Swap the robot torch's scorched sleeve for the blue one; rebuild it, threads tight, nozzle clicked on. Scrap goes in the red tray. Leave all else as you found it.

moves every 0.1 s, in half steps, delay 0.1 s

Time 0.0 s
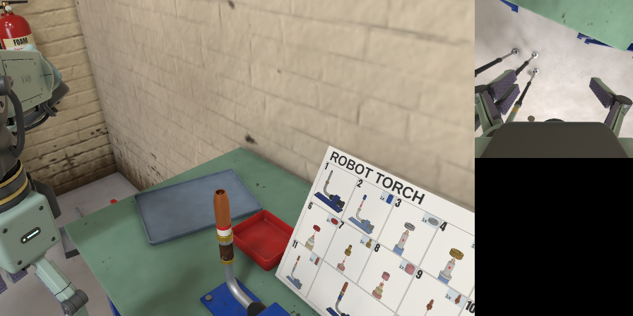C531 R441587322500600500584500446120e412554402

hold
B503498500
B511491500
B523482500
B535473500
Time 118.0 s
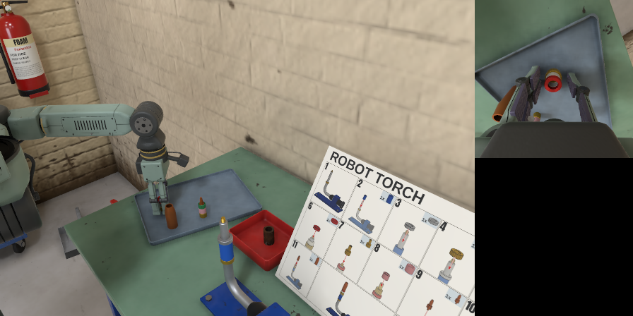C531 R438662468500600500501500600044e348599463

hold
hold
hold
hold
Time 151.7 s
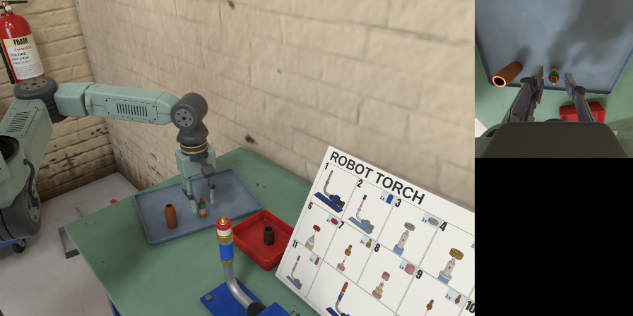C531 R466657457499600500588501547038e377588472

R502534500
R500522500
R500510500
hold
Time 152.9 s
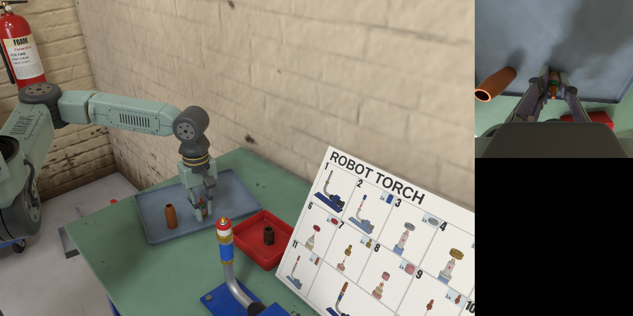C531 R466662457500600500588500547017e377591472

hold
hold
hold
R500488500500490500500
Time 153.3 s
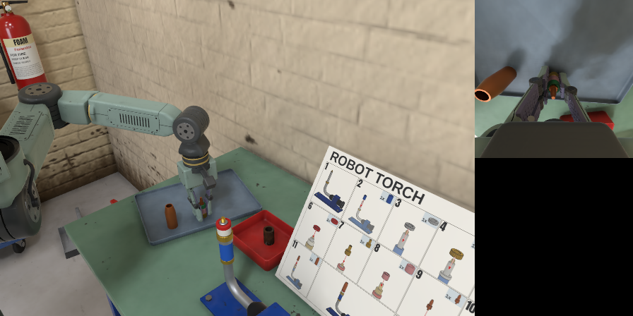C531 R466662457500600500588500547017e377591472

R500472500500480500500
R500450500500470500500
R500432500500464500500
R500420500500460500500
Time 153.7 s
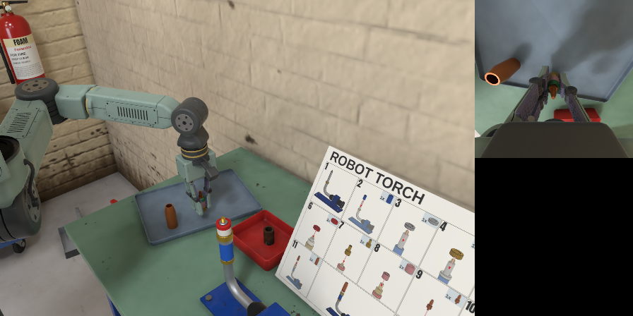C531 R466653457500600500578500563017e377586472

R503416497500460500500
R505418485500460500500
R509422469500460500500
R512436452500462502500
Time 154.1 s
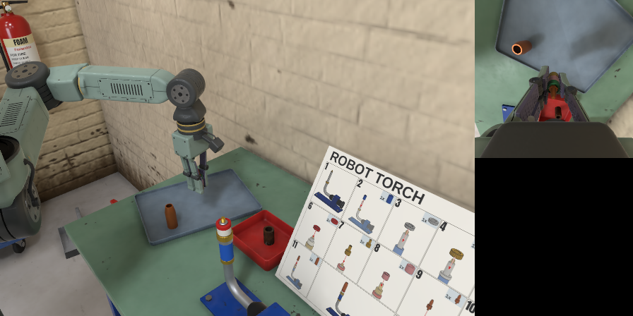C531 R467636454500600500557500582017e378576469

R518444436498460500500
R520450427498460500500
R520450425500460500500e541482499
R523450423500460500500e551490501
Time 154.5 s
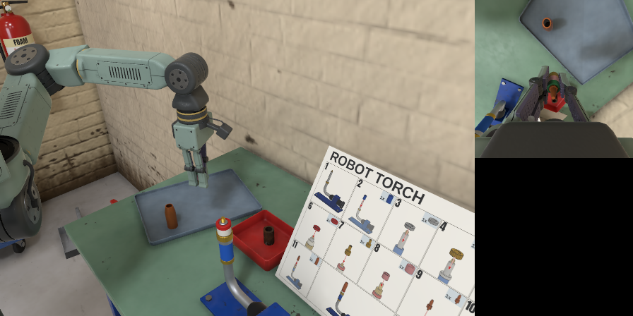C531 R470625440500600500531500595017e384567468

R523452421498460500500e559500502
R521452423500460502500e557482494
R521452423500460500500e561482491
R521450423500460500500e562478487
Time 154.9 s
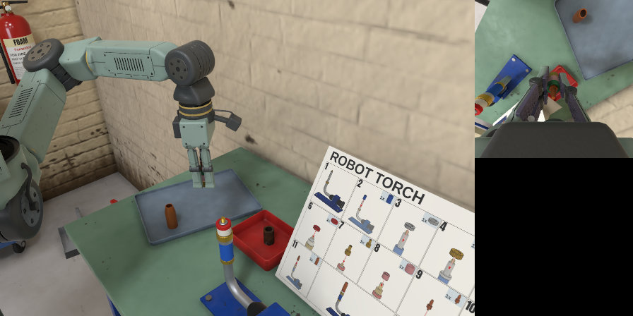C531 R475615424500600501503499600017e396565467

R523450421498460500500e566484488
R523454421498460500500e567482482
R524458419498460500500e572484479
R522468417500460500500e573482473
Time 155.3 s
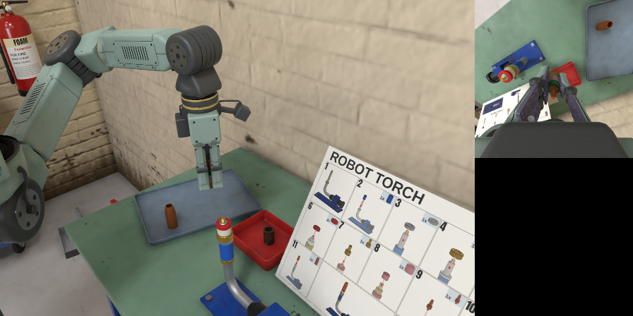C531 R480605407500600500475500597017e410561463

R522478417500460500500e573488473
R520490425500460500500e567494474
R517498438498460500500e558504480
R512508453498460500500e546512487
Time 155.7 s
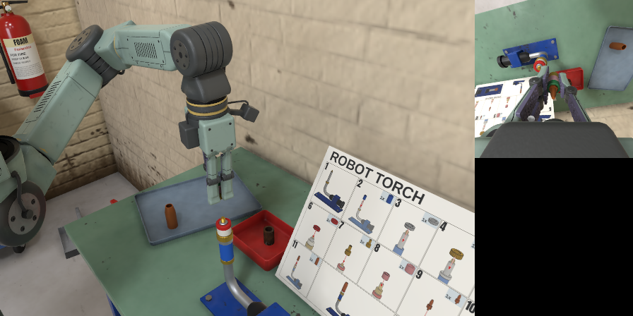C531 R484603392500600500449499586017e424559458

R510516465498462500500e529504490
R504518482500474500500e510498494
R501514494500486500500
R500510500500494500500
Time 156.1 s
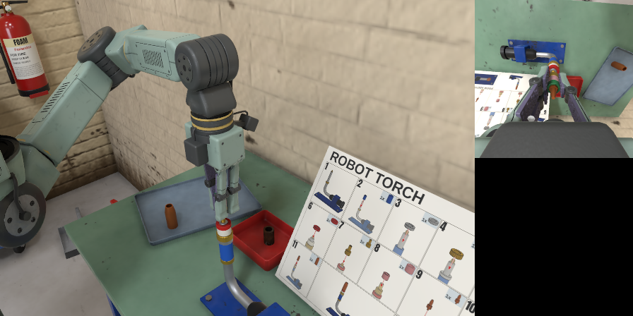C531 R485606387500600500433500574017e428559456

R500506500
hold
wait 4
R500502500
R502506500
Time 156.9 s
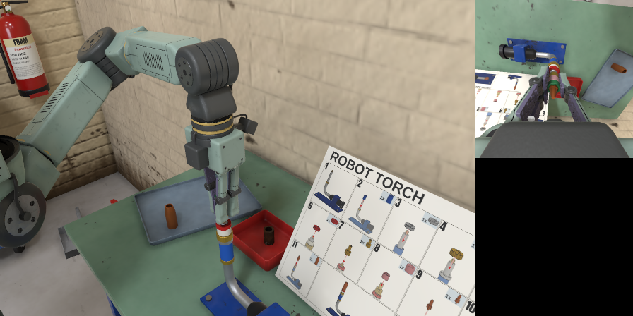C531 R485607387500600500432500573017e428559456

R502508500
R500510500
R498510500
R500510500
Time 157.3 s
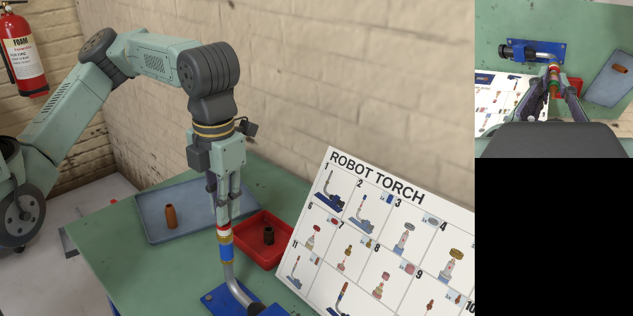C531 R485608387500600500432500573017e428560456

R500506500
R500504500
hold
hold
R500504500500546500500
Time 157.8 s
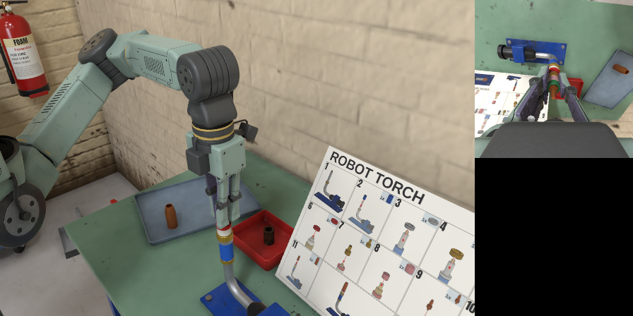C531 R485609387500600500432500573017e428560456

R500506500500592500500
R500506500500616500500
R500506500500614500500
R500506500500614500500e515532505
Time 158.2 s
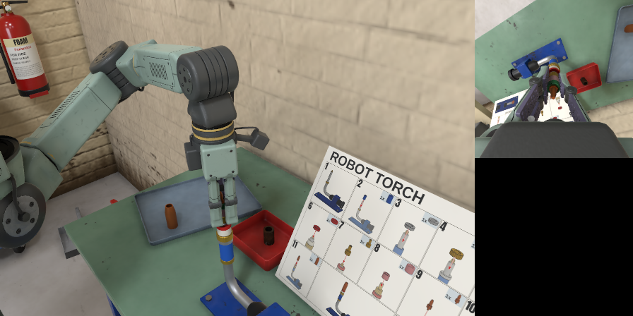C531 R485609387500600500497500600017e434570458

R500506500500616500500e503510503
R500506500500616500500e502508502
R500506500500618500500e498502502
R500506500500618500500e500504502
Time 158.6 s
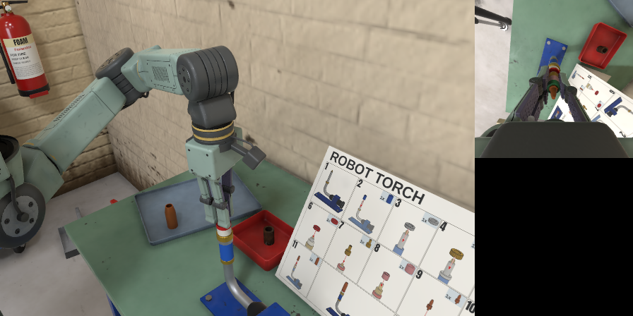C531 R485609387500600500571500571017e434571458

R500506500500618500500e500504502
R500506500500620500500e498500502
R498506500500616500500e500504500
R498506502500616500500e498502502
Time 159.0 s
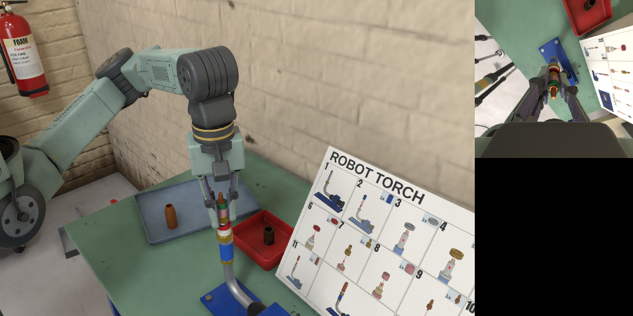C531 R485609387500600500600500495017e434571458

R500506502500616500500e502506500
R500506502500618500500e500500500
R500506502500616500500e498498500
R500506502502618500500e502504500
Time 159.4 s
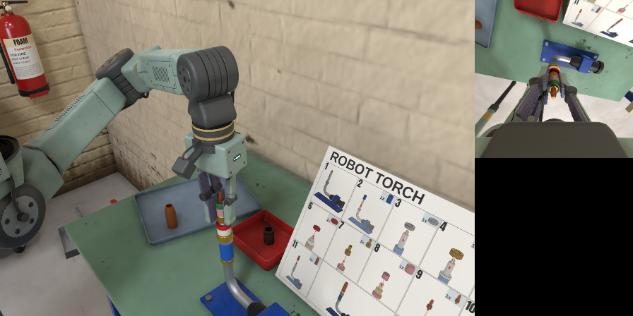C531 R485609387500600499565499424017e434571458

R500506502502618500500e500500500
R500506502500618500500e500504502
R500506502500616500500e500502500
R500506502500618500500
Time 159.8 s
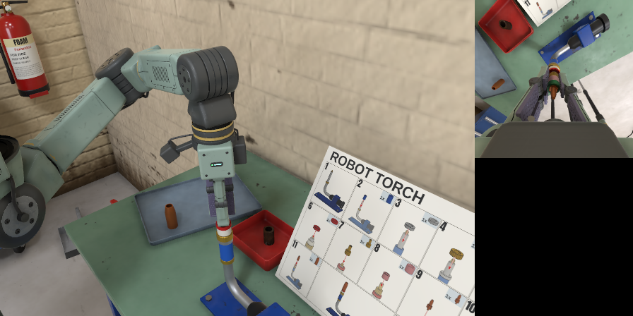C531 R485609387500600500488500401017e434571458

R500506502500610500500e512526503
R500506502500570500500e504510501
hold
hold
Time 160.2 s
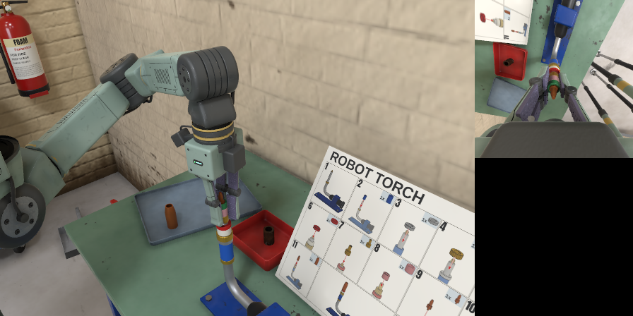C531 R485609387500600500440500420017e436574459

hold
R500500500
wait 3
R500500500500500500515
R500500500500500500509
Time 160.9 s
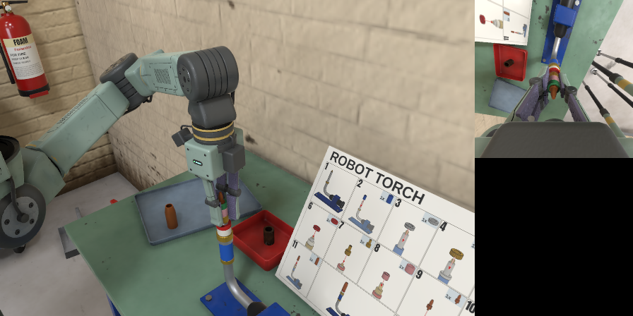C531 R485609387500600500440500420019e436574459

hold
hold
R500502500500484500500
R502502500500444500500
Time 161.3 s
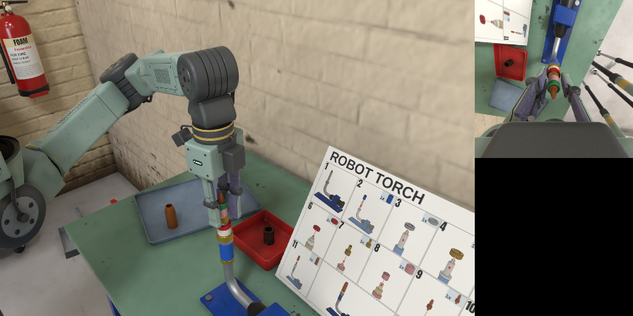C531 R485609387500600500443500418026e435573459

R500502502502406500500
R500502502500390500500
R500502500500388500500
R500500500500390500500e485472495
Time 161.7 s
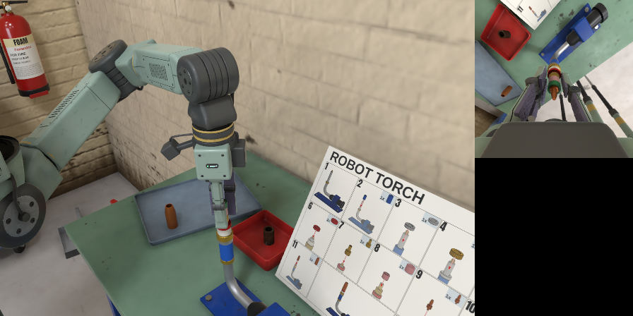C531 R485610387500600500510500401026e430564457

R500498500500386500500e496494499
R500500500500388500500e496496501
R500500500500386500500e500500500
R500500500500386500500e498496500
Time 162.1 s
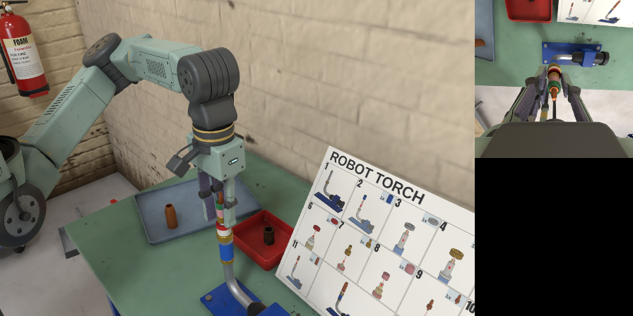C531 R485610387500600500579500439026e430562457

R500500500500388500500e500500500
R500500500500386500500e500500500
R500500498500386500500e502504500
R500500500500386500500e502504500
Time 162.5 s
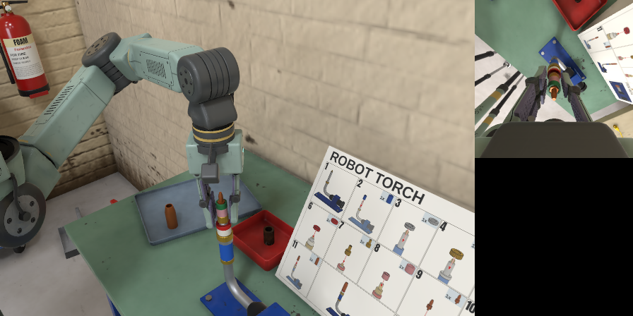C531 R485610387500600500599500515026e430563457

R500500500500390500500e502504502
R500500500500386500500e496494499
R500500500500390500500e500500500
R500500500500388500500e498498500
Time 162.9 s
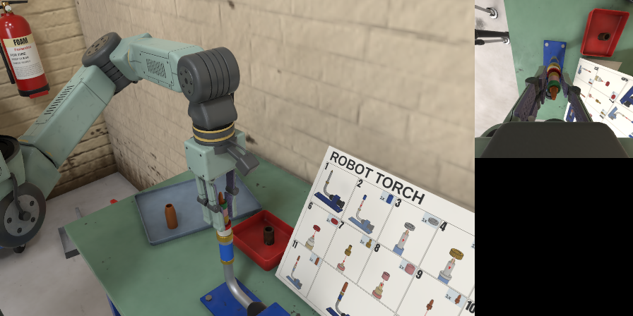C531 R485610387500600500559500581026e429562457

R500500500500386500500e500500500
R500502500500386500500e498498500
R500500500500390500500e500502500
R500500500500390500500e502504500
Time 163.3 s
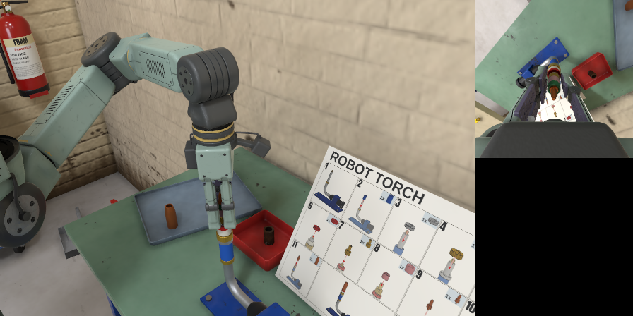C531 R485610387500600500482500598026e429562457

R500500500500388500500e504504499
R500500500500388500500e500496498
R500500500500388500500e500500500
R500500500500386500500e498494498
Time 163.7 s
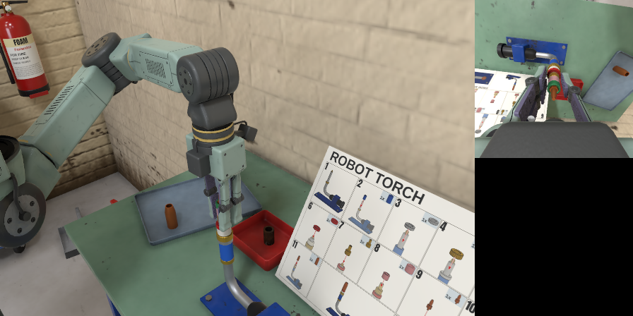C531 R485610387500600500417500556026e429562457

R500500500500388500500e500498498
R500500500500386500500e491480494
R500500500500400500483
R500500502500440500500
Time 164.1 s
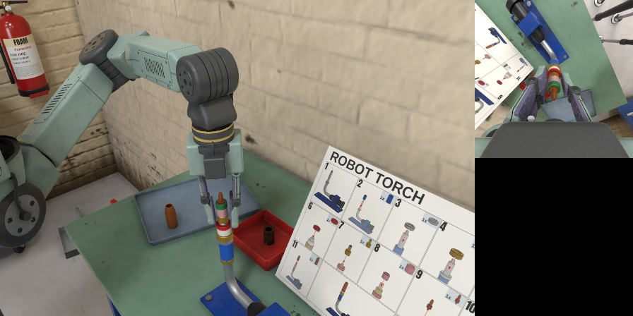C531 R485610387500600500402500482026e427559456

R500498500500476500500
R500500500
R502500500500518500500
R502500500500560500500
